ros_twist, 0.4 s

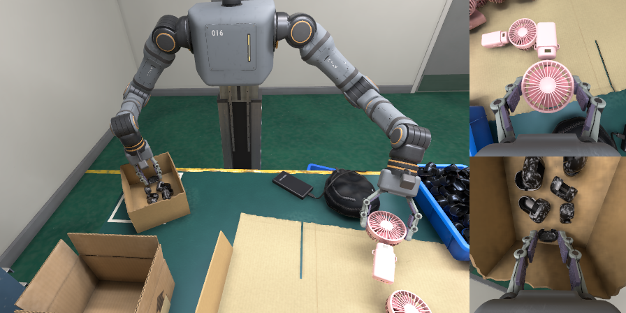R 341 -293 37, -7 9 -99, 52 -84 -11, 39. L 580 406 103, 57 -22 -79, -34 -94 1, 84. Camera 992 96 660, -78 -10 -62, -8 100 -5

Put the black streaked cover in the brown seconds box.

right_twist: {linear: {x: 0.000, y: -0.001, z: -0.002}, angular: {x: 0.00, y: 0.00, z: 0.00}}
right_gripper: {position: 0.055}
left_twist: {linear: {x: 0.000, y: 0.000, z: 0.000}, angular: {x: 0.00, y: 0.00, z: 0.00}}
left_gripper: {position: 0.074}
